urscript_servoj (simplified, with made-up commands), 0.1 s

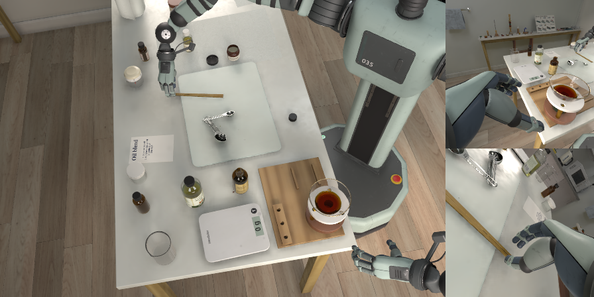R joints 122 67 -19 60 -36 -42 -75, 405 -593 36, 1 0 -100, 85 52 1, 24, tips 12 21 104, 20 58 106, 5 58 105, -8 34 55. L joints 109 44 40 62 -8 -68 -36, 556 232 198, -47 -56 -68, -76 65 0, 72, tips 13 3 105, 18 -82 105, 3 -82 106, -10 -82 102. Torso joints 685. Base. Camera 977 201 1196, -36 -37 -86, -63 78 -7
right: servoj([2.1344, 1.1730, -0.3293, 1.0494, -0.6286, -0.7338, -1.3041])
right: rq_move(178)
right: set_thumb([0.012, 0.021, 0.104])
right: set_index([0.020, 0.058, 0.106])
right: set_middle([0.005, 0.058, 0.105])
right: set_ring([-0.008, 0.034, 0.055])
left: servoj([1.8955, 0.7751, 0.7030, 1.0860, -0.1423, -1.1919, -0.6327])
left: rq_move(26)
left: set_thumb([0.013, 0.003, 0.105])
left: set_index([0.018, -0.082, 0.105])
left: set_middle([0.003, -0.082, 0.106])
left: set_ring([-0.010, -0.082, 0.102])
set_torso([0.685])
set_base([0.000, 0.000, 0.0000])

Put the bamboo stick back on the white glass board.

right: servoj([2.3770, 1.0964, -0.6007, 1.2005, -0.6798, -0.6890, -1.2801])
right: set_thumb([0.012, 0.021, 0.105])
left: servoj([1.8960, 0.7757, 0.7025, 1.0869, -0.1424, -1.1914, -0.6331])
left: set_thumb([0.013, 0.004, 0.104])
left: set_middle([0.003, -0.081, 0.105])
left: set_ring([-0.011, -0.082, 0.102])
set_base([0.000, 0.000, 0.0001])
